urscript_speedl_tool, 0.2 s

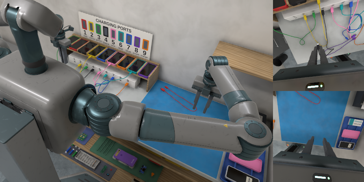R 355 741 693, 0 100 0, 88 0 -48, 40. L -407 809 1115, 1 100 -1, 83 -1 -56, 11. Base. Camera 1839, 4 68 73, 100 -6 0

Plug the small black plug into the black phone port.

speedl(in_tool([0.000, 0.000, 0.000, 0.00, 0.00, 0.00]), a=5) # right
rq_move(176) # right
speedl(in_tool([0.210, -0.096, 0.021, -0.01, -0.02, -0.23]), a=5) # left
rq_move(255) # left
set_base([0.000, 0.000, 0.00])
